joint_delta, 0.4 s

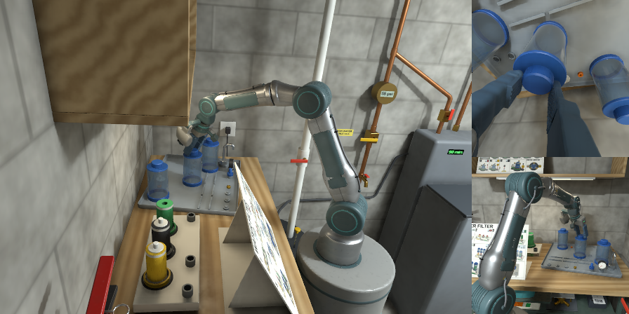R joints 2 21 88 -4 44 9, 693 -39 161, 44 -6 -89, 17 99 1, 41. Torso joints 61. Base. Camera 51 1014 720, 34 -84 -42, -91 -40 7

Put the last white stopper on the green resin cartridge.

R500500499500502500510 B500500500
